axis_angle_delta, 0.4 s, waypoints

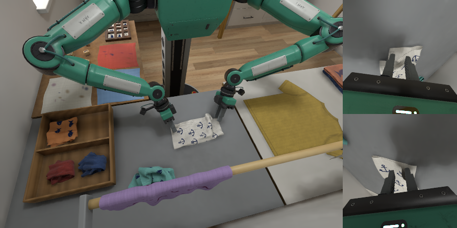R 496 -171 29, 48 30 -83, -87 0 -50, 24. L 491 60 32, 47 -31 -82, 87 1 49, 24. Base. Camera 826 -283 719, -50 15 -85, 24 97 3

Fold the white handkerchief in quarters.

right position: -0.5 -0.3 1.1
left position: -0.5 0.3 0.9
